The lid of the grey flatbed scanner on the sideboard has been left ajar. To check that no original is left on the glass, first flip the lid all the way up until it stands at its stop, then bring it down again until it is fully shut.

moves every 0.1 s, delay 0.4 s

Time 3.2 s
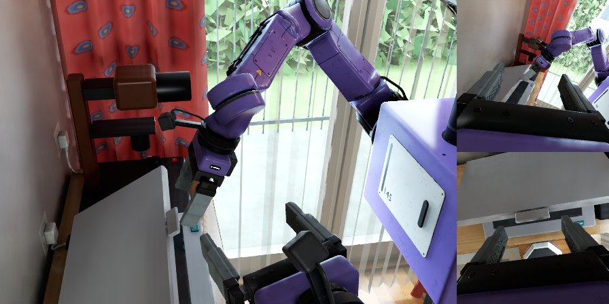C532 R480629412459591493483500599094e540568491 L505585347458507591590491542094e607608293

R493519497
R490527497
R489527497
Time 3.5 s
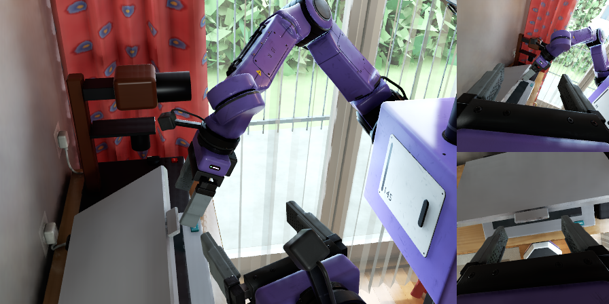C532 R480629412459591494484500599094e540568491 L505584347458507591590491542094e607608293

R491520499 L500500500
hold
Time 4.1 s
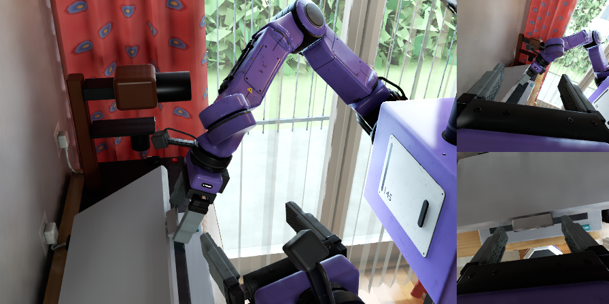C532 R477638411459591494484500599094e536571488 L505585347458507591590491542094e607608293

R500500500500500500460
R499498499500500500490
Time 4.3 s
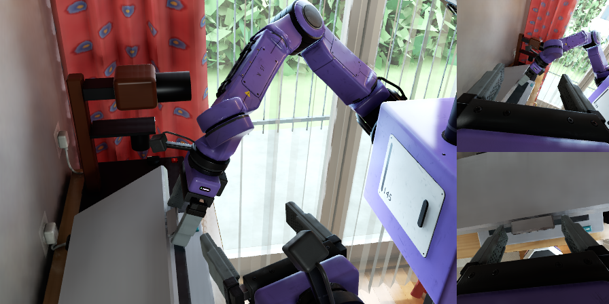C532 R476639411459591494484500599094e536572488 L505585347458507591590491542094e608608293

R493489498500500501490
R484478497499500503490
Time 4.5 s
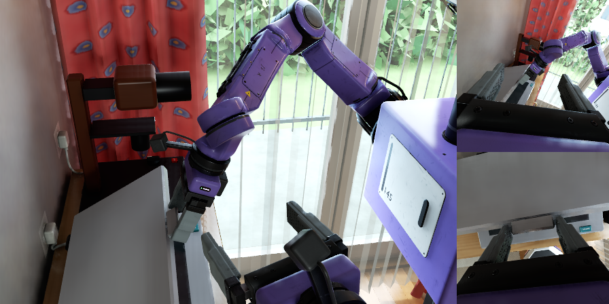C532 R476639411459591494484500599070e536572488 L506584347458507591590491542094e608608293

R471463495499500506500
R459453493498501508500
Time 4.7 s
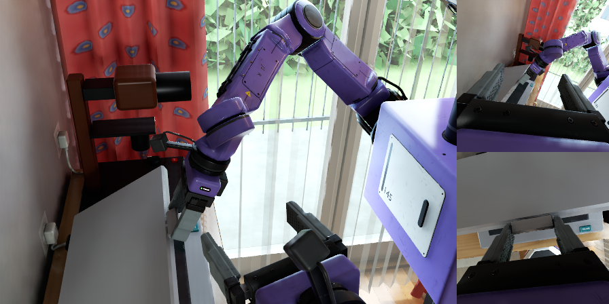C532 R477639411459591494484500599070e536571488 L506584347458507591590491542094e608608293

R449449492498501510500
R442451491498501512500
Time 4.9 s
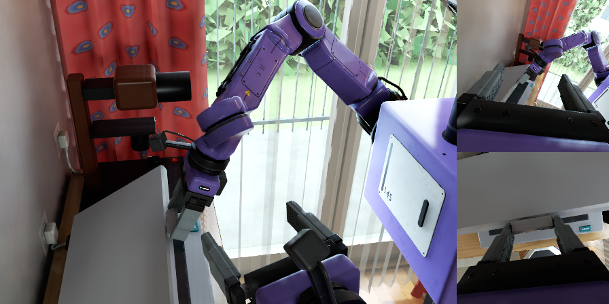C532 R476638411459591494484500599070e536572488 L506584347458507591590491542094e608609293

R437457490498501513500
R434463490498501514500
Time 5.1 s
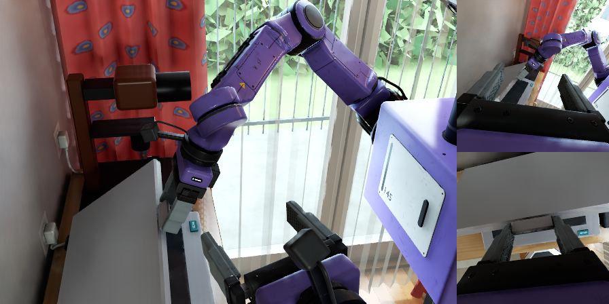C532 R471632411458590493484500599070e536571487 L506584347458507591590491542094e608608293

R436470490498501513500
R441477491498501513500
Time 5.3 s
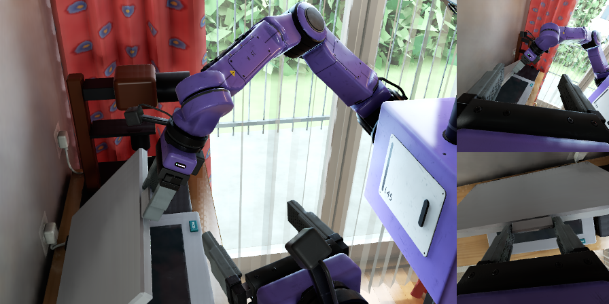C532 R463624409454588493483500599070e535572484 L506584347458507591590491542094e608608293

R453485493498501511500
R466491495499501508500
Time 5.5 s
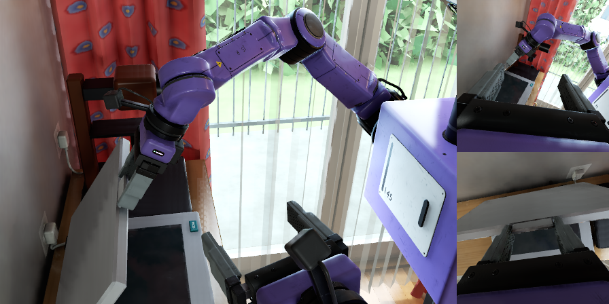C532 R454617408448585491483500599070e534573479 L506584347458507591590491542094e608608293

R480495497
R490497499
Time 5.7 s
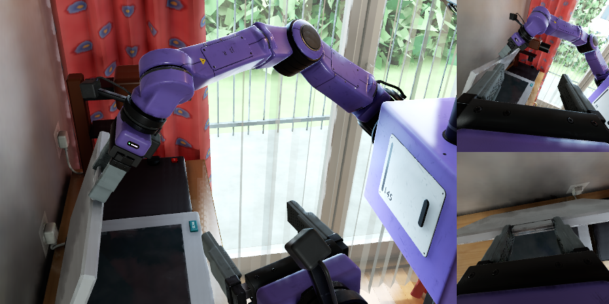C532 R443612406443582490484500599070e532577473 L506584347458507591590491542094e608608293

hold
R495498500500501502500
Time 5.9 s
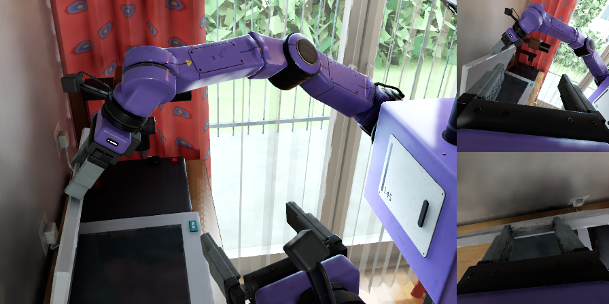C532 R436610405439578490484500599070e531582467 L505584347458507591590491542094e608608293

hold
R496498500
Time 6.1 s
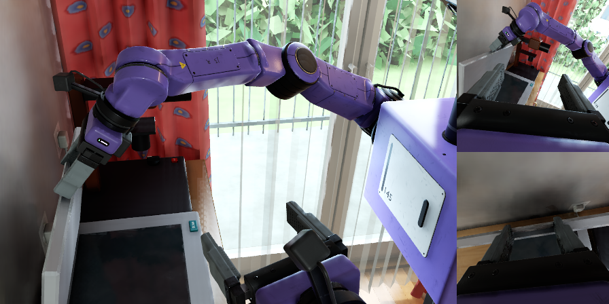C532 R433609404437577490484500599070e530585463 L506584347458507591590491542094e608608293

hold
hold
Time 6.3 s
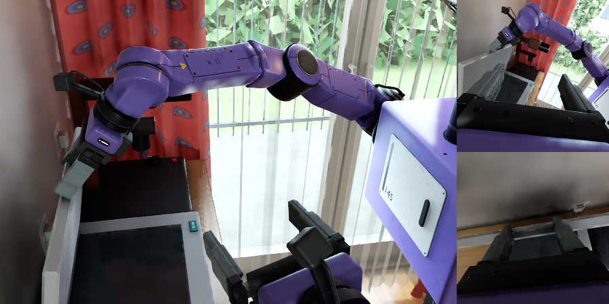C532 R433609404437577490484500599070e530586462 L506584347458507591590491542094e608609293

hold
R508501502500501500500
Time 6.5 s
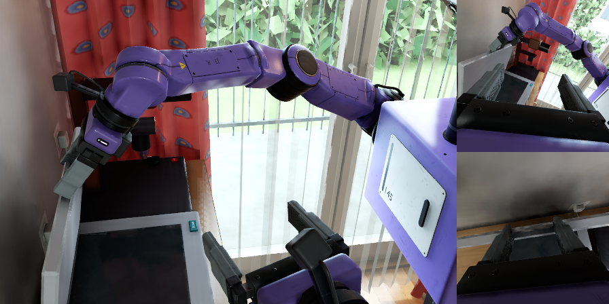C532 R433609404437577490484500599070e530586462 L506584347458507591590491542094e608608293

R522505504501501497500
R542512507501501493500e512466536
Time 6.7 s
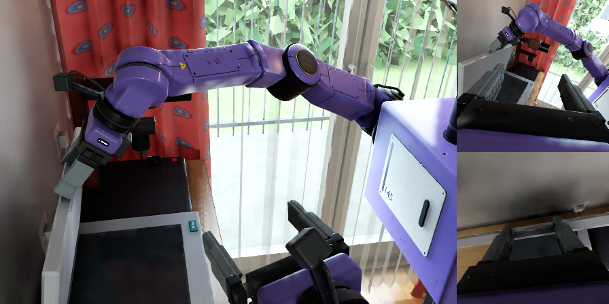C532 R433609404437577490484500599070e530586462 L506584347458507591590491542094e608608293

R561520510502500488500
R569530511502501487500
R569536511502500486500
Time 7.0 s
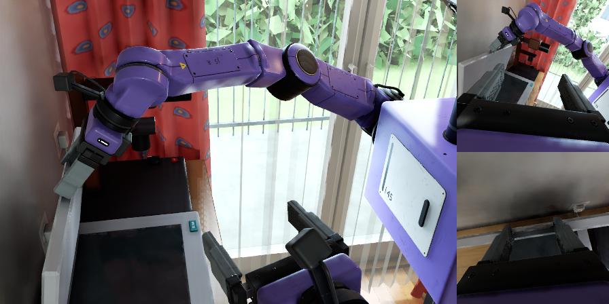C532 R433609404437577490484500599070e530585463 L506584347458507591590491542094e608608293

R564543510503501487500
R560548509503500487500
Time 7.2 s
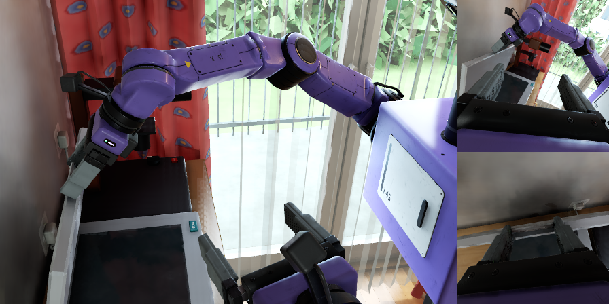C532 R437610405438578490484500599070e531580469 L505585347458507591590491542094e607608293

R554553508502501488500
R549557507502500489500
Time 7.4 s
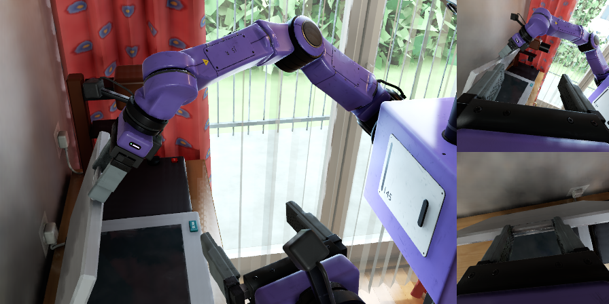C532 R446613406442581490484500599070e534574476 L505584347458507591590491542094e607608293

R543562506502500490500
R538565506502501492500
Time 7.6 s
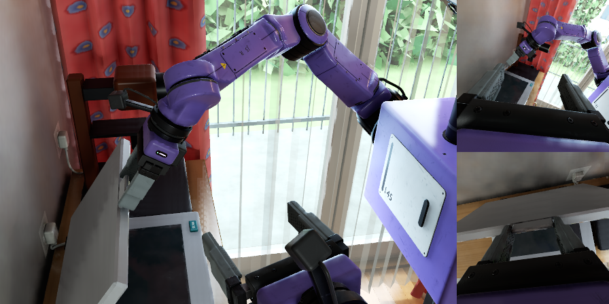C532 R459620408448585491484500599070e536571482 L506584347458507591590491542094e608608293

R531569504501501493500
R524569503501500494500e487515495
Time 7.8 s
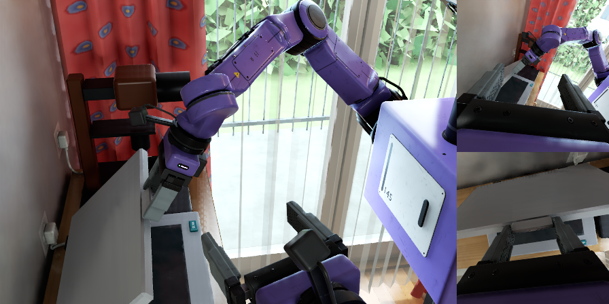C532 R468628410453588492484500599070e537570486 L506584347458507591590491542094e608608293

R517564502502500495500
R511555501
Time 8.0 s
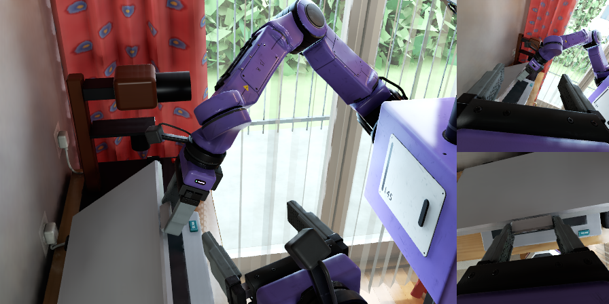C532 R475637411457590493484500599070e536571488 L506584347458507591590491542094e608608293

R506542500
R503530500
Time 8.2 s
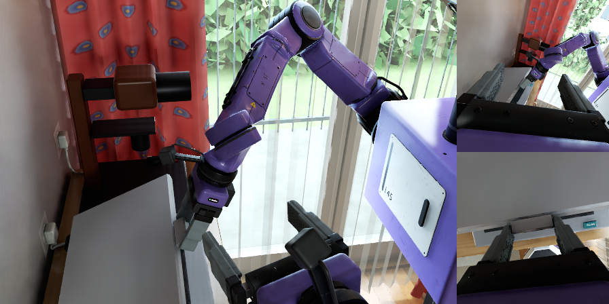C532 R481648412460592493484501599070e534573490 L506584347458507591590491542094e608608293

R502518500
hold
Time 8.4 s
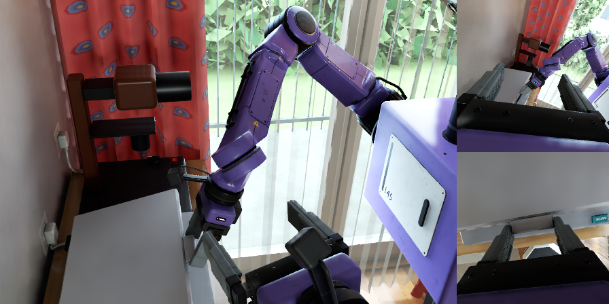C532 R484659413463593493484500599070e532575488 L506584348458507591590491542094e608608293

hold
hold
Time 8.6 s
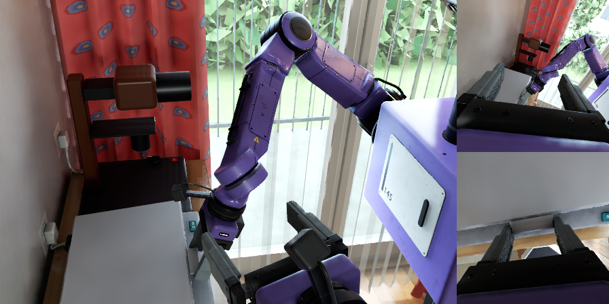C532 R485667413463593494484500599070e530578487 L506584347458507591590491542094e608608293

hold
R501504500500501499524
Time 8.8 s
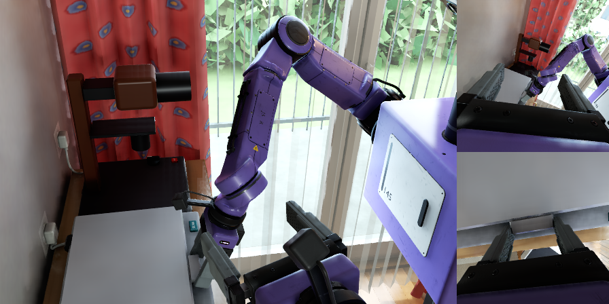C532 R486670413464593494484500599070e529579486 L505584347458507591590491542094e608608293

hold
hold
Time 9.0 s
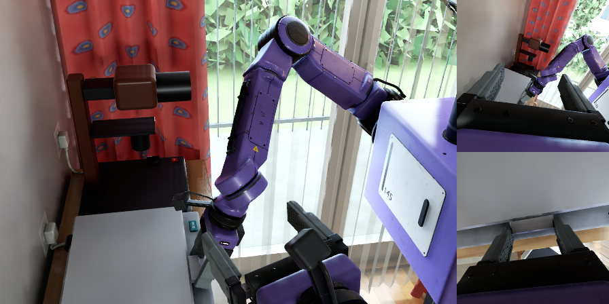C532 R486670413464593494484500599070e529579486 L506584347458507591590491542094e608608293

hold
R504489501
R511471502
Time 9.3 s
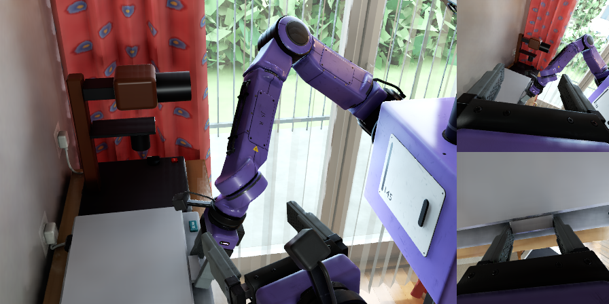C532 R486670413464593494484500599070e529579486 L506584347458507591590491542094e608608293

R518453503
R523441503
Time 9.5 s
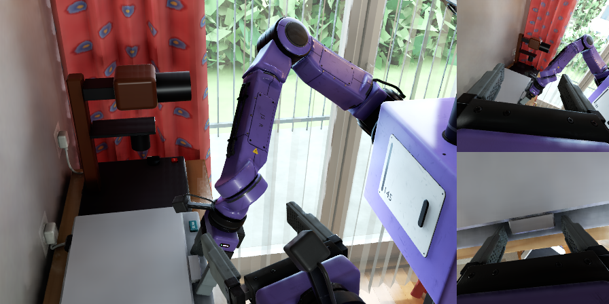C532 R486671413464593494484500599094e529580486 L505585347458507591590491542094e608609293

R524439503
R522443503
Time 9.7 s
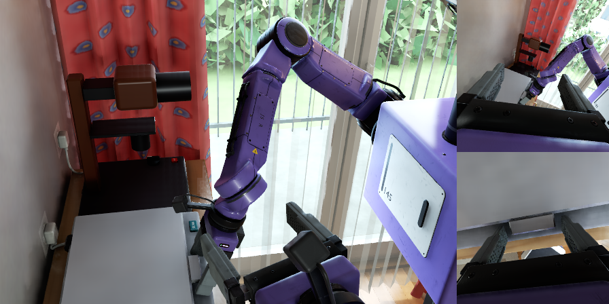C532 R486671413464593494485500599094e529579486 L505584347458507591590491542094e608608293

R517457503
R510474502
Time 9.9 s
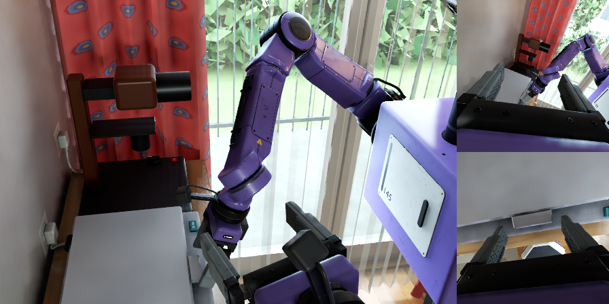C532 R488664413464593494485500599094e532576488 L505584347458507591590491542094e608608293

hold
hold
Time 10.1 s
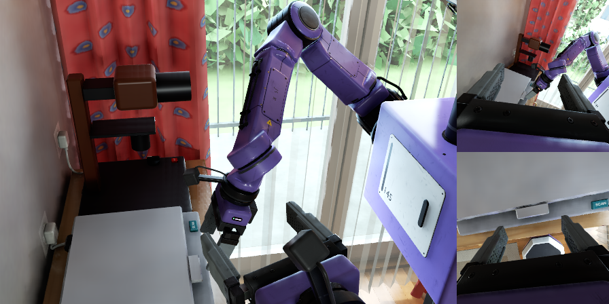C532 R492654414464593494484500599094e535572491 L506584347458507591590491542094e608608293

hold
hold
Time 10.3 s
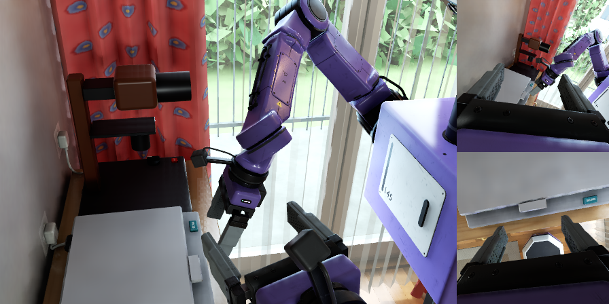C532 R496646414464593494484501599094e539569494 L506584347458507591590491542094e608608293

hold
hold
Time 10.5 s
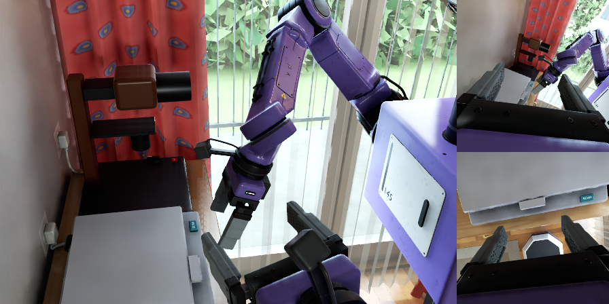C532 R497643415464593494485500599094e540568495 L506584347458507591590491542094e608608293

hold
hold
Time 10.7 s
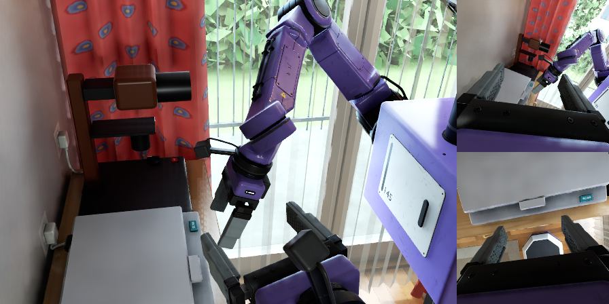C532 R496643414464593494485500599094e540568495 L505584347458507591590491542094e608608293

hold
hold
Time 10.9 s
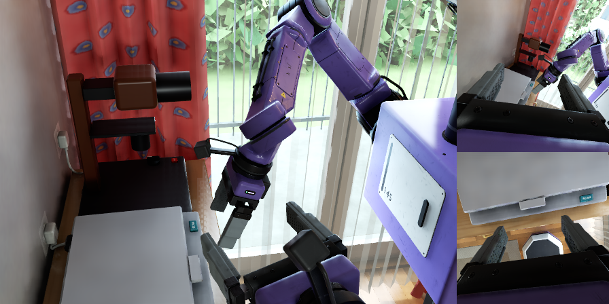C532 R497643414464593494485500599094e540568494 L506584347458507591590491542094e608608293

hold
hold
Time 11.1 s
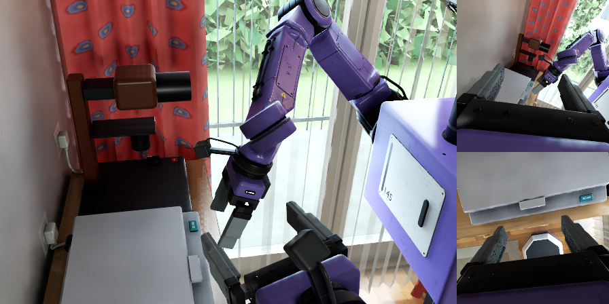C532 R497643414464593494485500599094e540568494 L506584347458507591590491542094e608608293

hold
hold
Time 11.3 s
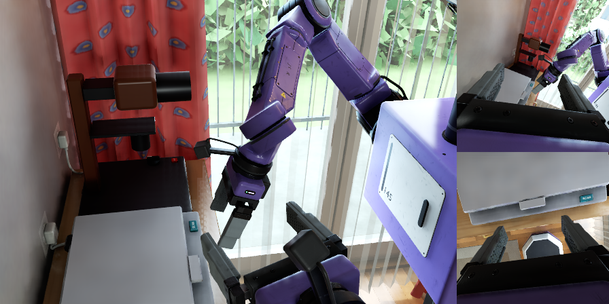C532 R497643414464593494485500599094e540568494 L505584347458507591590491542094e608608293

done
